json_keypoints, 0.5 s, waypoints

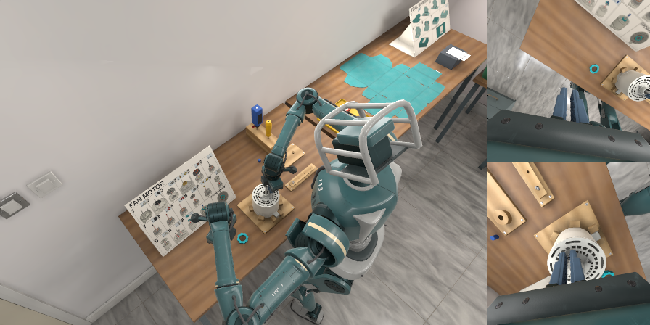R 339 -12 915, 3 -1 -100, -84 54 -3, 8. L 321 331 1079, 0 0 -100, 10 -99 0, 9. Base. Camera -11 625 2147, 35 -46 -82, -83 -56 -4
{"right": {"points": [335.6, -10.7, 1035.0, 350.8, -19.8, 915.5, 327.5, -4.7, 914.6]}, "left": {"points": [320.9, 331.9, 1199.0, 322.2, 317.2, 1079.0, 319.3, 345.7, 1078.9]}, "base": [0.0, 0.0, 0.000]}

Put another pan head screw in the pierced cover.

{"right": {"points": [336.0, -10.4, 1032.5, 355.4, -22.3, 913.2, 323.7, -1.7, 912.0]}, "left": {"points": [321.1, 332.1, 1199.2, 322.4, 317.1, 1079.2, 319.4, 346.2, 1079.1]}, "base": [-0.1, 0.0, 0.000]}
